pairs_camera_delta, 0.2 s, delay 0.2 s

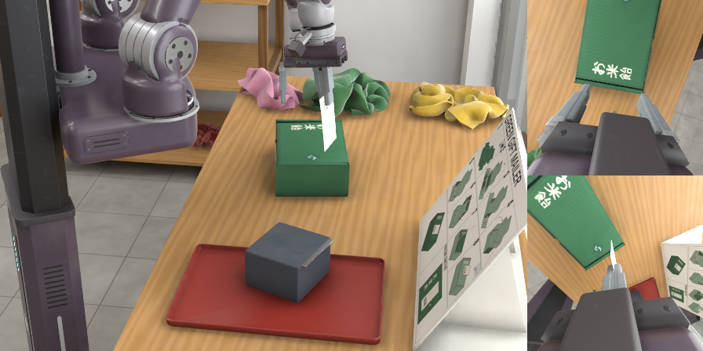R 128 -159 1799, 14 91 39, 91 3 -40, 0. L 95 -180 2048, 0 100 4, -100 0 1, 88. Base. Camera 896, 0 -89 -45

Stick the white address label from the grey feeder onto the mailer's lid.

R: position x=+6 y=-18 z=+61 rotation rx=-0.1 ry=-18.0 rz=-11.3 grip=-1 | L: position x=+0 y=+0 z=+0 | base forward=+0 left=+0 turn_left=+0.0
